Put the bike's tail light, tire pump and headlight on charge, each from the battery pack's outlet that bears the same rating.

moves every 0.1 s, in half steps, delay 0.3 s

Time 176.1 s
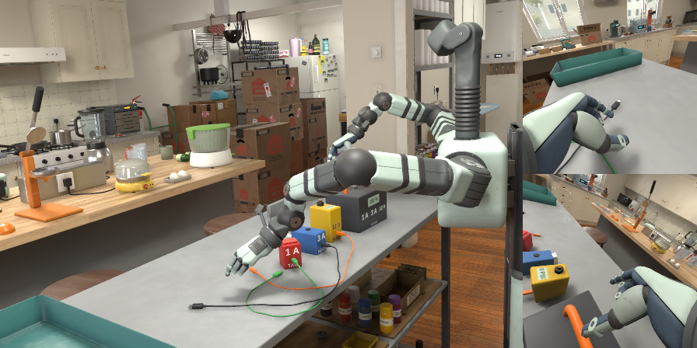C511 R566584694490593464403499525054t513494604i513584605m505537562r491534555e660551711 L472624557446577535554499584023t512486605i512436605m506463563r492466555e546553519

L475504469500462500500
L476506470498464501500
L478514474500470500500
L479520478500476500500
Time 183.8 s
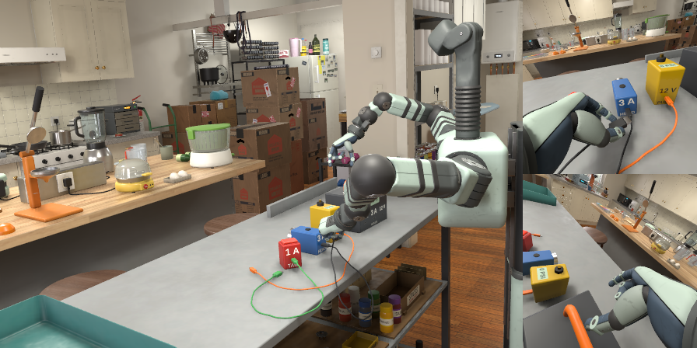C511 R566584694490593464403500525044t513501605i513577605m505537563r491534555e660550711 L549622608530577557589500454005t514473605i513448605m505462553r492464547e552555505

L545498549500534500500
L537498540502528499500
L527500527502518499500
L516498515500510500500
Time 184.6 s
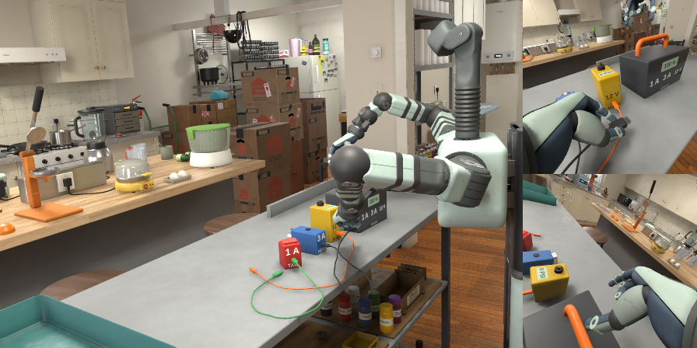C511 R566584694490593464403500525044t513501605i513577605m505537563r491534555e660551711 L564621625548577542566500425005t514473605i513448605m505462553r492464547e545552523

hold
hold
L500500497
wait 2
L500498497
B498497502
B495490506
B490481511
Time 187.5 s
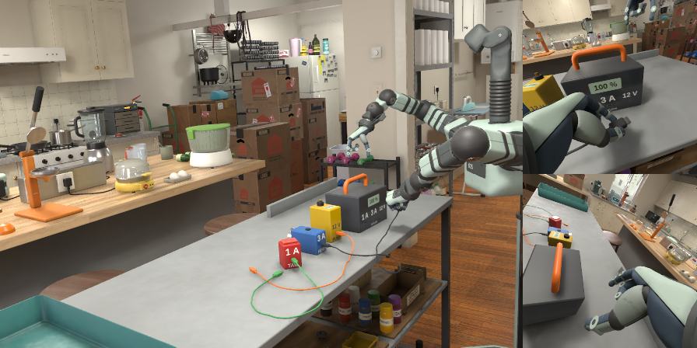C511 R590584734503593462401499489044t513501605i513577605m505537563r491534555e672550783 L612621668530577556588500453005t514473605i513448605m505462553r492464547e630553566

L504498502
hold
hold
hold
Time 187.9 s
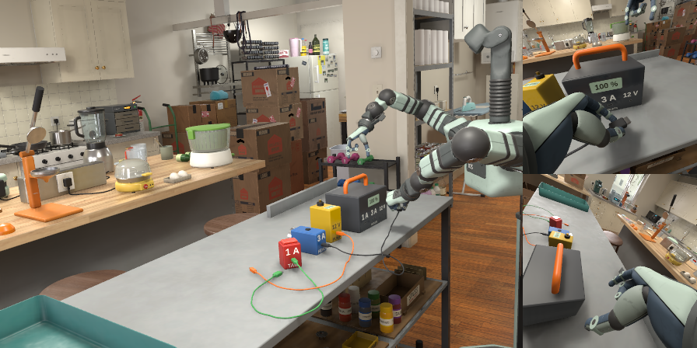C511 R589584734504593463401500489044t513501605i513577605m505537563r491534555e672551783 L611622667531577557588500453005t514473605i513448605m505462553r492464547e630553566

hold
hold
hold
hold
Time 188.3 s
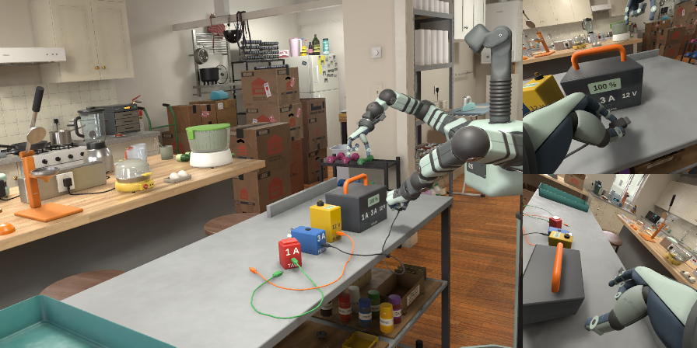C511 R589584734504593463401500489044t513501605i513577605m505537563r491534555e672551783 L611622667531577557588500453005t514473605i513448605m505462553r492464547e630553566

hold
hold
L500498497 B499499500
L499498496 B498498501
L498498497 B498498502
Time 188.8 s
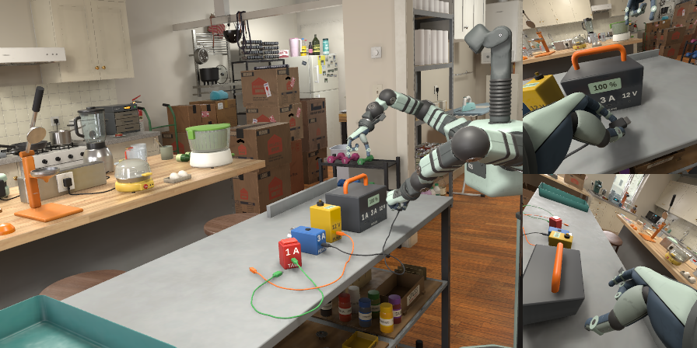C511 R589584734504593463401499489044t513501605i513577605m505537563r491534555e672551783 L611622667531577557588500453005t514473605i513448605m505462553r492464547e630553566

L498498497 B498498502
L495500494500502500500 B497497502
L493500493 B496496502
L494498495t499491497 B495496503
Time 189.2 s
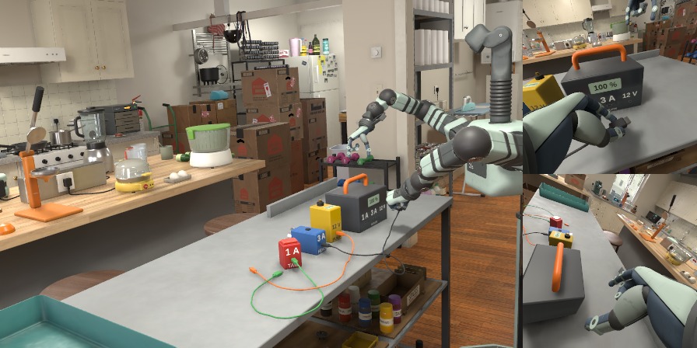C511 R590584734504593463401499489044t513501605i513577605m505537563r491534555e672551783 L611622667530577557588500453005t514473605i513448605m505462553r492464547e631553566

L494498495500502500500 B495495504
L491498491 B494494504
L490498493 B494494504
L490498493500502500500 B493494504
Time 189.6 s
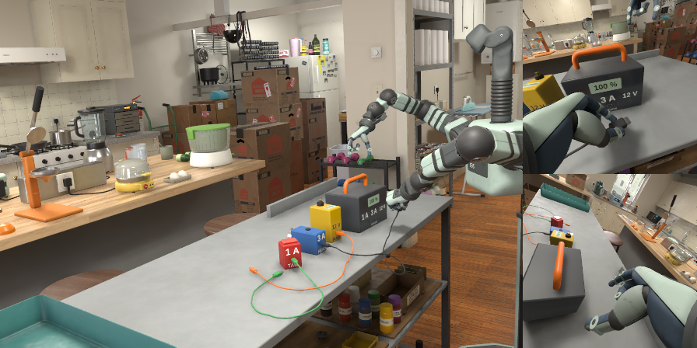C511 R591584735504593463401499488044t513501605i513577605m505537563r491534555e673551785 L611622667531577556588499453005t513473604i513448605m505462553r492464547e634553567

L489500491 B493493505
L487500489501502502500 B492492505
L486498491501504502500 B492492505
L486498491 B491492506
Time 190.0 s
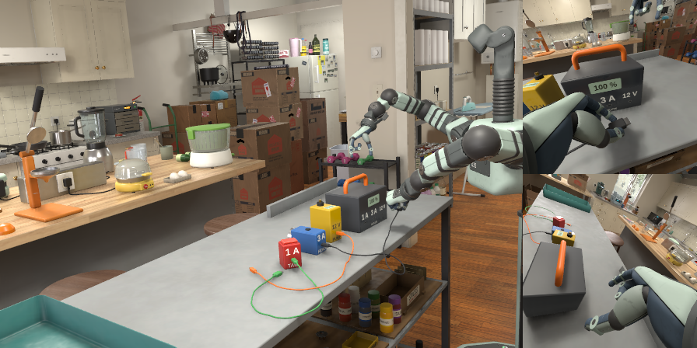C511 R593584736505593463401499487044t513501605i513577605m505537563r491534555e674551787 L611622667531577557588499453005t513473604i513448605m505462553r492464547e639553568

L485498489500502500500 B491491506
L483500487500502500500t502491498 B490491506
L485498489500502500500 B490490507
L483498487500502500500 B490490507
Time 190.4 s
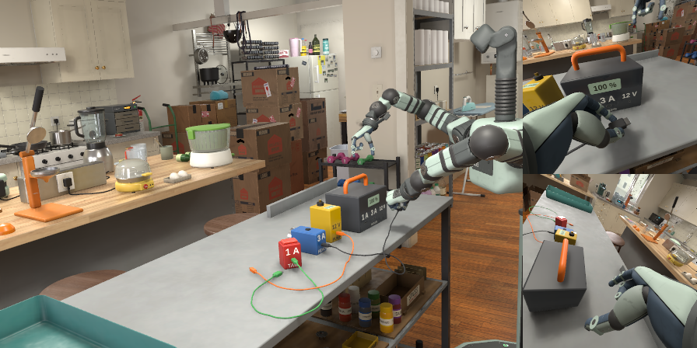C511 R596584739505593463401499485044t513501605i513577605m505537563r491534555e676551791 L611622668531576557588500453005t513473604i513448605m505462553r492464547e644553570

L482498488500504500500 B490490507
L479500488 B489490507
L481500487500502500500 B488489508
L482498486500504500500 B488489508
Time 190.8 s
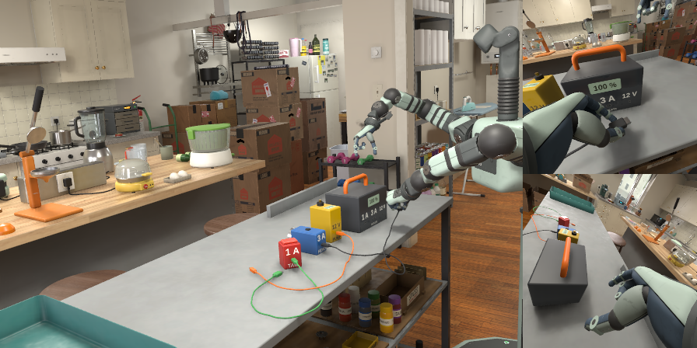C511 R598584741506593463401499483044t513501605i513577605m505537563r491534555e677551794 L611621668531577557588500452005t514473605i513448605m505462553r492464547e651553573

L481498487 B488488508
L479498488500502500500 B488488507
L479500488500504500500 B488488508
L481500487 B488489508
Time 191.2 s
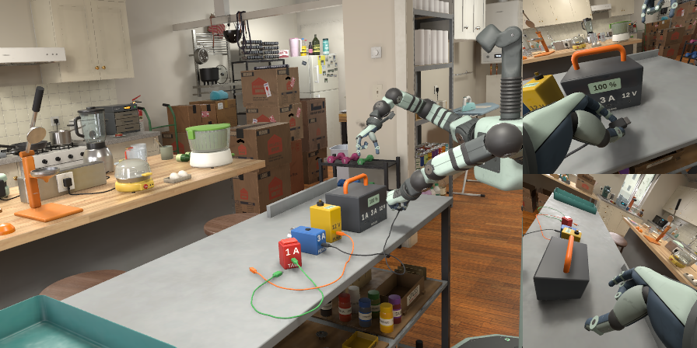C511 R602584743507593463402499481044t513501605i513577605m505537563r491534555e679551799 L611622668531576557588500453005t514473605i513448605m505462553r492464547e657554577

L479498485500504500500 B488488508
L479498485 B488488508
L478498486500502500500 B488488509
L478498486501504502500 B488488508
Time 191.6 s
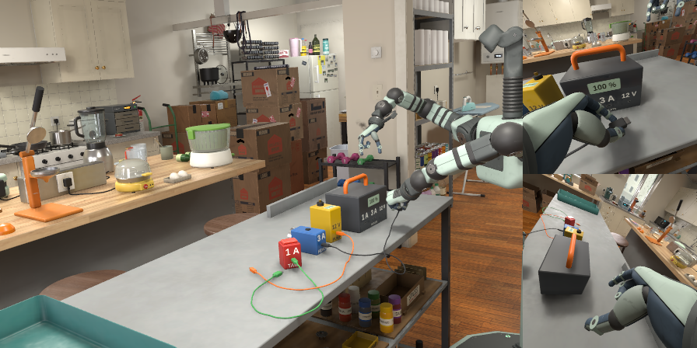C511 R605584746508593463402500478044t513501605i513577605m505537563r491534555e681551803 L611621668531577556588500452005t514473605i513448605m505462553r492464547e664554583

L478498486 B488488508
L478498486500502500500 B487488508
L479498485500504500500 B487488508
L481500487 B488488508
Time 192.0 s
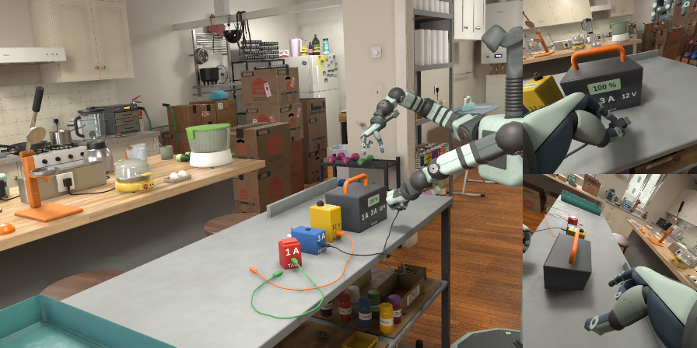C511 R608584749509593463403500476044t513501605i513577605m505537563r491534555e683551808 L611622668531576557588500452005t514473605i513448605m505462553r492464547e669555588

L481500487500502500500 B489489508
L479500485500504500500 B488489508
L479498485 B488489508
L481498487500502500500 B489489508
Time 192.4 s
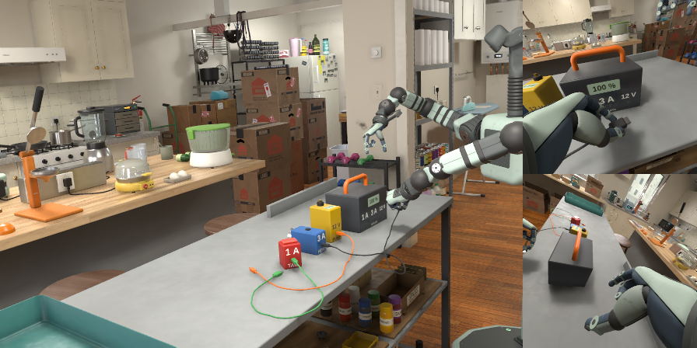C511 R611584752509593464404499473044t513501605i513577605m505537563r491534555e684551813 L611622668531576557588500453005t514473605i513448605m505462553r492464547e674556595

L483498490498504501500 B489489507
L482500488 B489489507
L482498488500502500500 B490490507
L485498489 B490490507
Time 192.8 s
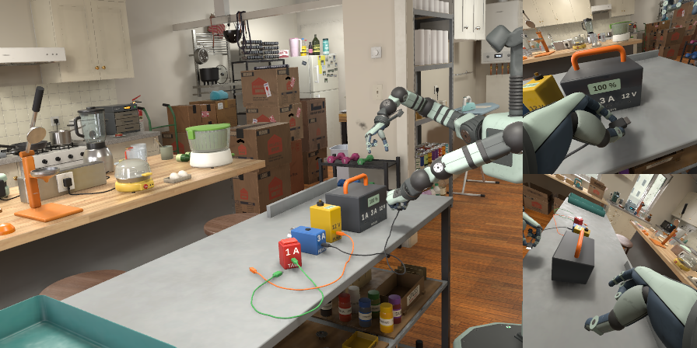C511 R614584755510593464404499471044t513501605i513577605m505537563r491534555e686551817 L611622668531577556588500452005t514473605i513448605m505462553r492464547e679556601

L485498489500502500500 B490491506
L486498488500502500500 B491491506
L487498489501504502500 B491492506
L486500491 B492492505
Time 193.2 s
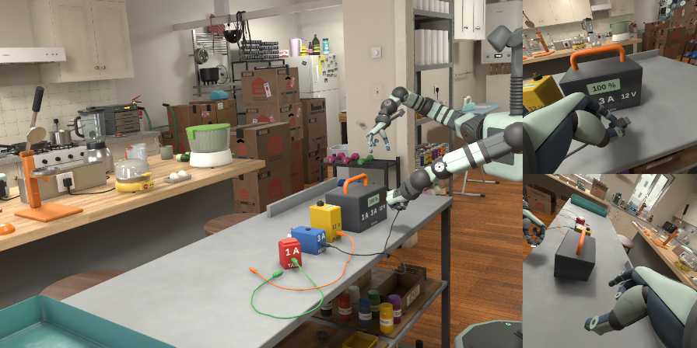C511 R616584757511593464405500469044t513501605i513577605m505537563r491534555e687551821 L611621668531577556588499453005t514473605i513448605m505462553r492464547e682558608

L487500492500502500500 B492492505
L489498491 B493493505
L491498491500502500500 B493494505
L491498491 B494494504
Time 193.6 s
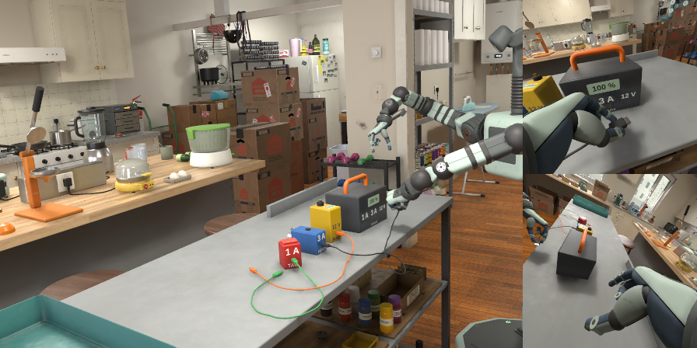C511 R618584759512593464405499468044t513501605i513577605m505537563r491534555e688551825 L611622669531577556588500452005t514473605i513448605m505462553r492464547e684560613

L493500493 B494494504
L492498496500502500500 B495495503
L494498495 B495496503
L495498494 B496496503
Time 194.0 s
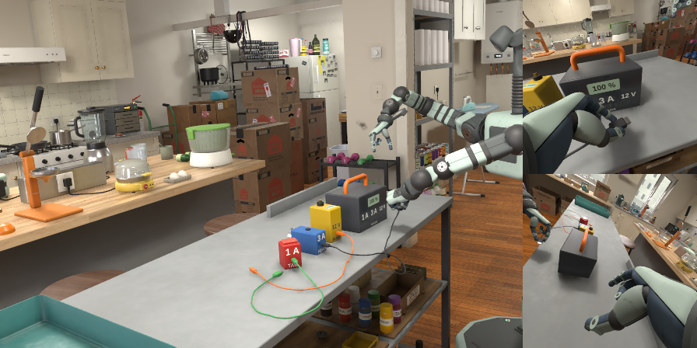C511 R619584760512593465406499466044t513501605i513577605m505537563r491534555e688551827 L611622668531577557588500453005t514473605i513448605m505462553r492464547e686561617

L498498494 B497496502
L498498497 B497497502
L498500497500502500500
B498499501
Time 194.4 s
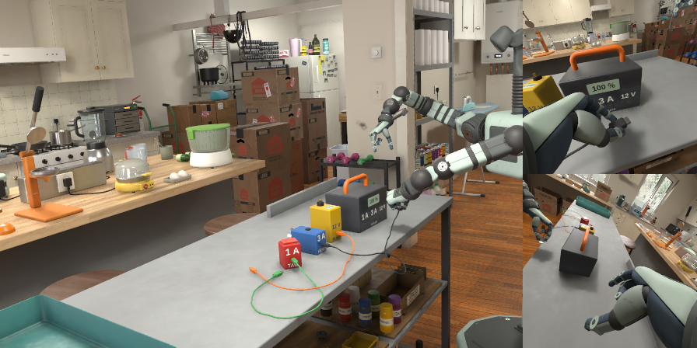C511 R620584762512593465406499466044t513501605i513577605m505537563r491534555e688551829 L612621669531577556588500453005t514473605i513448605m505462553r492464547e687562621

hold
L502498499
L502498499
hold
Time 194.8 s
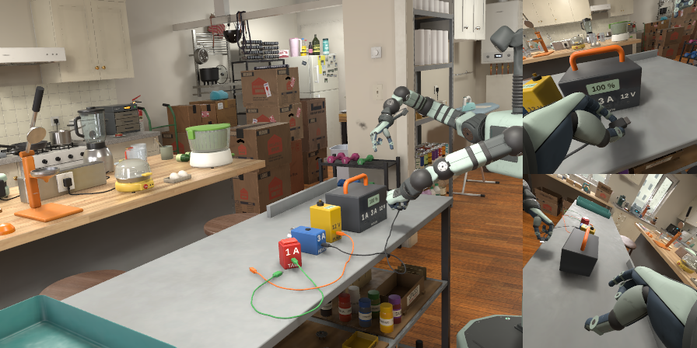C511 R621584762513593465406500465044t513501605i513577605m505537563r491534555e689551829 L612622669531577556588500452005t514473605i513448605m505462553r492464547e687562622

hold
hold
L504498499500496500500
L503500500500490500500
L503502500500482500500
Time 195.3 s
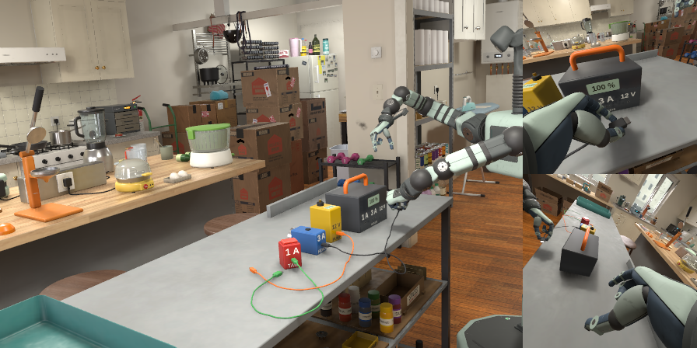C511 R621584762513593465406500465044t513501605i513577605m505537563r491534555e689551829 L612622669531577556588499452005t514473605i513448605m505462553r492464547e687562622

L502502503498474501500
R502498496 L502504503498468501500
R500498493 L502504503500464500500
R491500477503504500500e479486485 L501506504500462500500
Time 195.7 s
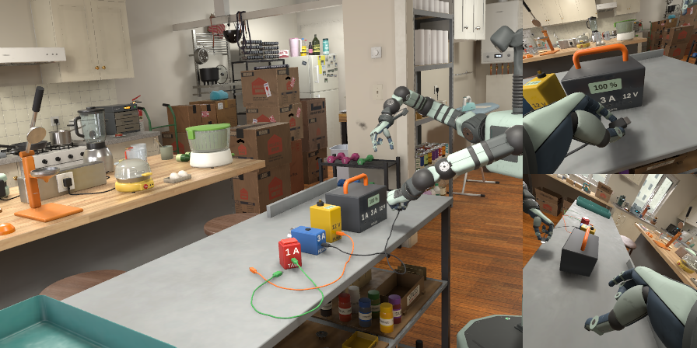C511 R621584762513593465406500465044t513501605i513577605m505537563r491534555e689551829 L611622669523577559593499464005t514473605i513448605m505462553r492464547e690560619

R481502460506508501500 L500504503498462501500
R470504438508510501500 L500506503498462501500
R461504419511514505500 L501506504498462501500
R457506410511516505500 L502506503498462501500
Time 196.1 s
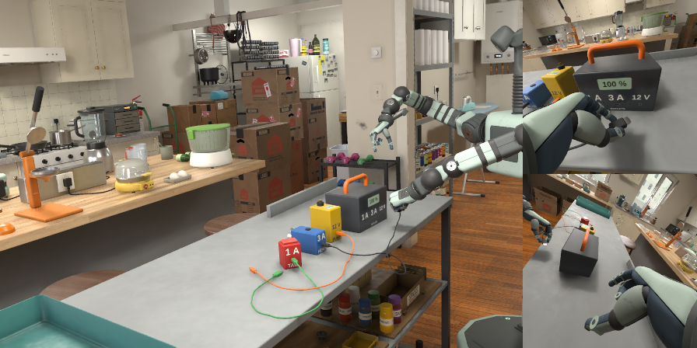C511 R619584759512593466406500467044t513501605i513577605m505537563r491534555e685547826 L611624670508577563599499488005t514473605i513448605m505462553r492464547e694558614

R455506407511516505500 L502504503500464500500
R455504407511516505500 L500504507500464500500
R455504407510516507500 L500506507498462501500
R455506407510516510500 L500506507498462501500e485506516
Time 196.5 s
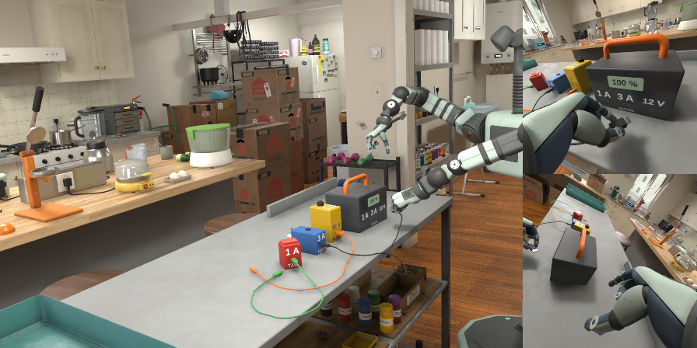C511 R610585742507596472403501477044t513501605i513577605m505537563r491534555e673533809 L610625671490578562599500517005t514473605i513448605m505462553r492464547e695557613

R458506407511518512500 L500504507499462498500
R456506408512518513500 L500506507499462498500
R456506408511516515500 L500506507499462498500
R459510413511516515500 L499508508499466498500
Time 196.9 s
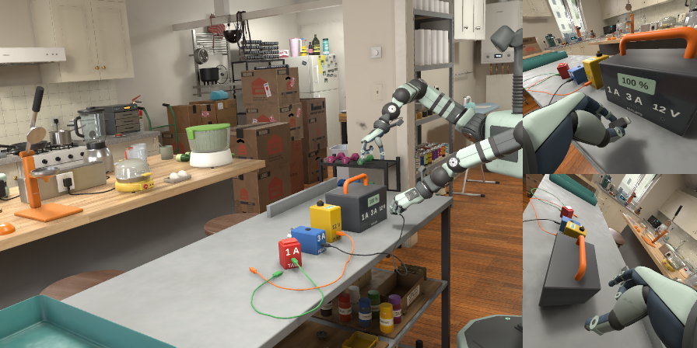C511 R599587722499598480401497490044t513501605i513577605m505537563r491534555e664526783 L609627672473578556590500544005t514473605i513448605m505462553r492464547e692557617

R461514422509514513500 L497510512499470498500t501489497i502510497
R467520437507510510500 L491514514500476500500t501491497i501508497
R476524453505506506500 L489514515500484500500
R486522473501504504500 L491512514498492501500
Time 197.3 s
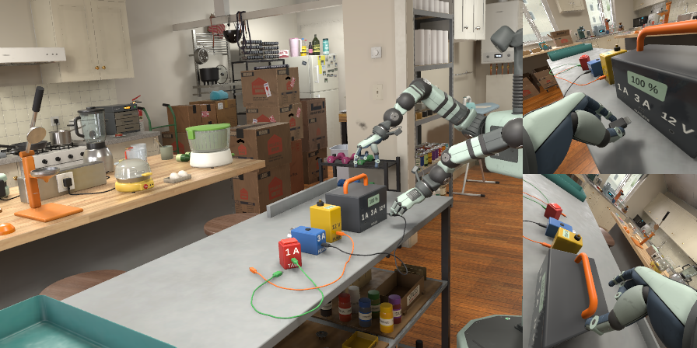C511 R588589702488599490401488502044t513501605i513577605m505537563r491534555e660529754 L607628673460579547575499566005t514473605i513448605m505462553r492464547e686557625

R492514489 L495510511
R499506498 L499504506
hold
hold
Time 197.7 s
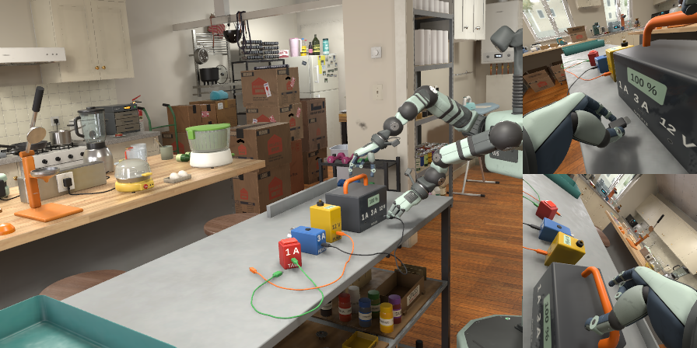C511 R583594693484598493401484506044t513501605i513577605m505537563r491534555e660535744 L605632676455579542568500573005t514473604i513448605m505462553r492464547e683560631

hold
L501498502
hold
R502500503
hold
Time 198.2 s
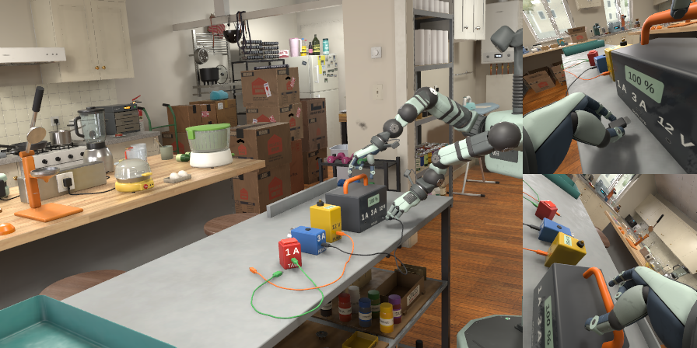C511 R582594693483598493401484506044t513501605i513577605m505537563r491534555e659535744 L604632676455579542568500573005t514473604i513448605m505462553r492464547e683560631

R502500503
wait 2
R500506497494500492500
R497514492485500483500
R493524490483498480500
R495530489483498480500 L498500501
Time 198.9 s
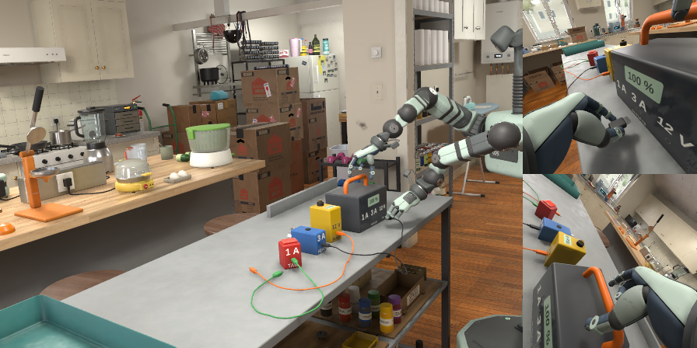C511 R582595693484598492401485506044t513501605i513577605m505537563r491534555e659535744 L605632676455579542568500573005t514473604i513448605m505462553r492464547e683560631

R501532492488498487500 L494502499
R505528496 L490504500
R506534498i500498501 L487506502502500499500
R506540498 L483508500
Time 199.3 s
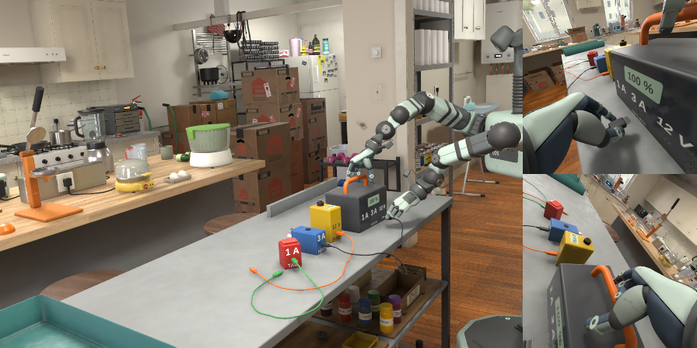C511 R580600691498598479400499506044t513501605i512579605m505536561r491534555e656540745 L604632676455579542568500573005t514473604i513448605m505462553r492464547e682560631

Ri501497501 L484506502
L488502504
Rm500500504 L491500504
Rm500500505 L492500506
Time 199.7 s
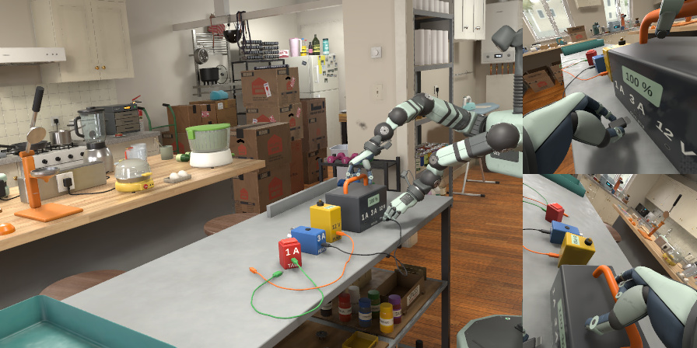C511 R580600691496598479400497506044t513501605i512579605m505537559r491534555e656541745 L601633677455579542568499573005t514473604i513448605m505462553r492464547e681561633

Ri501497500 L494500505
Rm500500506 L497500502500498500500
hold
L497500500
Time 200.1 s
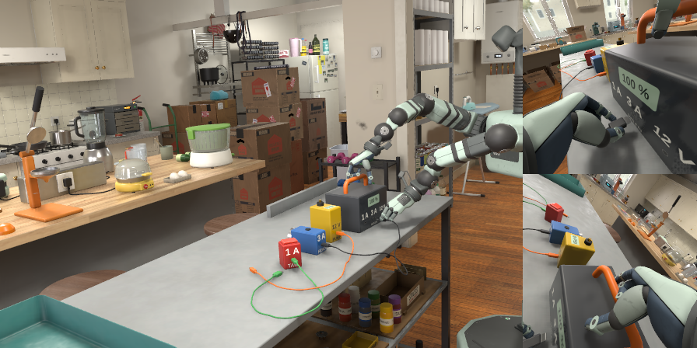C511 R580600691496598479400497506044t513501605i513578605m505537559r491534555e656541745 L599633678455579542568499573005t514473604i513448605m505462553r492464547e680562635

Rm501501506
Ri500498501m501501507
Rm500501507
Rm500501507
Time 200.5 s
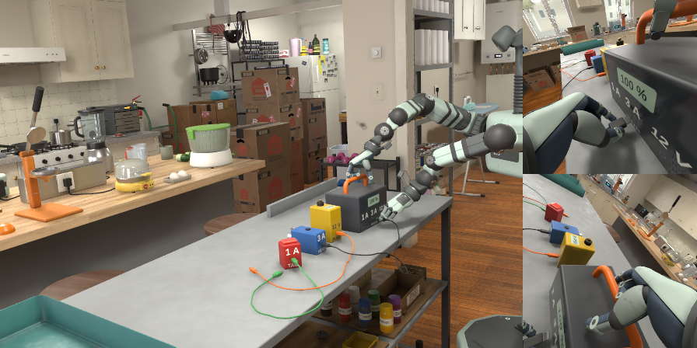C511 R580600691496598479400497506044t513501605i512579605m506536561r491534555e656541745 L599633678455579542568499574005t514473604i513448605m505462553r492464547e680562635

Rm500501507
Rm499501507
Ri502496500m499501507 L497502500
Rm499502507 L496502501
R508540497m500502507
hold
Rm500502508
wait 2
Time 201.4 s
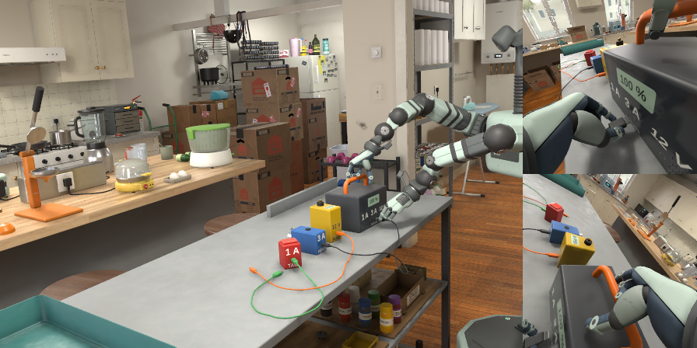C511 R580600691496598479400497506043t513501605i513578605m506535562r491534555e656541745 L599633678455579542568499574005t514473604i513448605m505462553r492464547e680562636

Rm499503507 L496502501
L494500502503502500500
L494500502
L496502501502500499500
Ri501496501 L495502504502500499500
Rm500503508 L494502505
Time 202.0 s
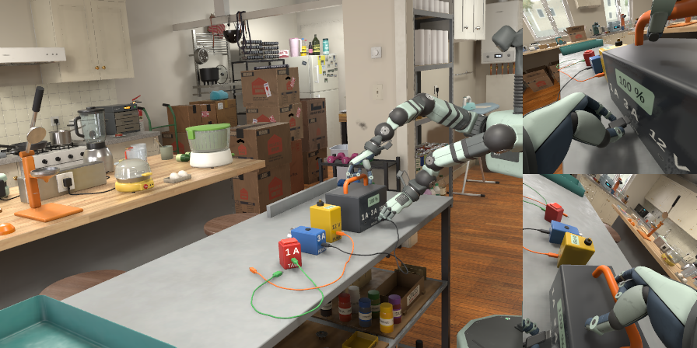C511 R580600691495598479400497506043t513501605i513578605m505536562r491534555e656541745 L598633679455578543568499573005t514473604i513448605m505462553r492464547e680562636

L492502503
hold
hold
R506540498500498493500 Lt501490497i501511497
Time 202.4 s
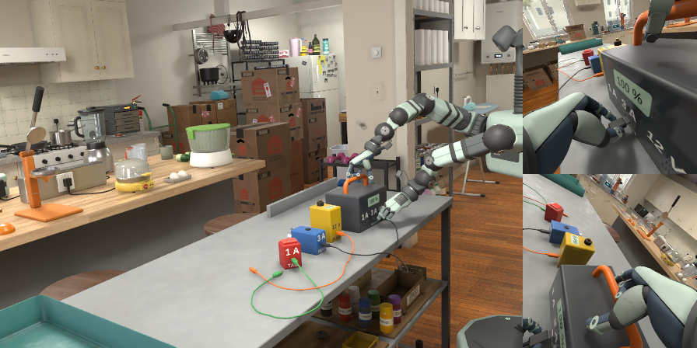C511 R580600691495598479400497507044t513501605i513579605m505536562r491534555e656541745 L597633679455578544568498573005t513473604i513448605m505462553r492464547e680563636

Lt501492498i501509498
hold
Ri501495501
Ri500494501 Lt502490497i502511497
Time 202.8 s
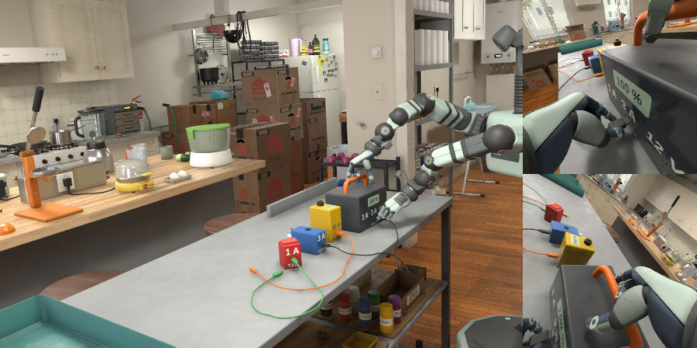C511 R580600691495598479400496507044t513501605i513579605m505536562r491534555e656541745 L597633679455578544568498573005t513473604i513448605m505462553r492464547e680563636

L497502502502498499500t502487496i502513496
L496502505503496498500t502485495i502515495
Ri501494501 L495502506502496496500t503483494i503517493
L494502509t503482494i503519493
L494502509502498499500
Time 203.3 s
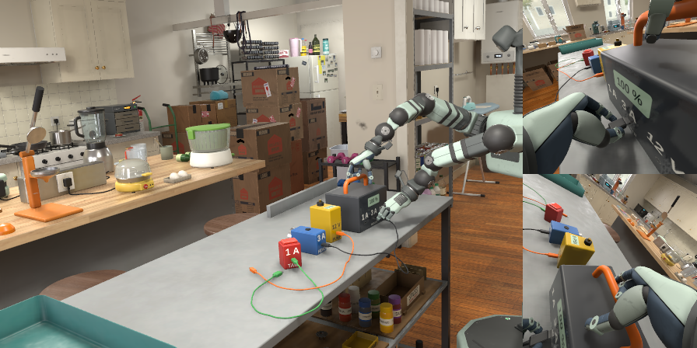C511 R580600691495598479400496507044t513501605i512578605m505536562r491534555e656541745 L597633680455578544567497574004t513472604i513448606m505462553r492464547e680563637

L494504509i503518493
Lt504483494
Ri502493501
hold
